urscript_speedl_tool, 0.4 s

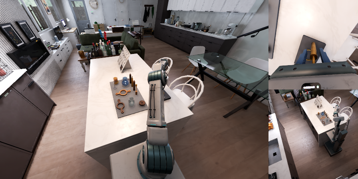R 265 598 766, 0 100 0, 68 0 73, 44. Base. Head -19 42. Camera 713, 0 67 74, 100 0 0

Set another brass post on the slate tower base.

speedl(in_tool([0.006, -0.004, -0.144, 0.00, 0.00, -0.02]), a=5)
rq_move(154)
set_base([0.000, 0.000, 0.000])
set_head([0.00, 0.00])
